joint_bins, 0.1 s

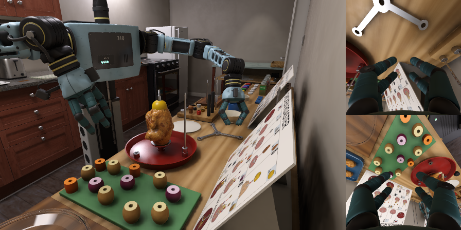R joints 81 76 -76 116 96 -74 -107, 464 -257 1014, 21 31 -93, -83 56 -1, 52, tips 18 -34 131, 19 34 131, -19 34 131, -19 -34 131. L joints 78 52 -90 85 91 -57 -109, 580 219 900, 26 -31 -91, 77 64 0, 26, tips 18 21 131, 19 -21 131, -19 -21 131, -19 21 131. Torso joints 709. Base. Camera 930 -462 1197, -66 67 -34, 71 70 -2

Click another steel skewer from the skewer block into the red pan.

128 128 128 128 128 128 128 118 128 128 128 128 128 128 128 128 128 128 128 128 131 130 128 123 118 126 158 60 128 128 128 128 128 128 128 128 128 128 128 128 128 128 128 128
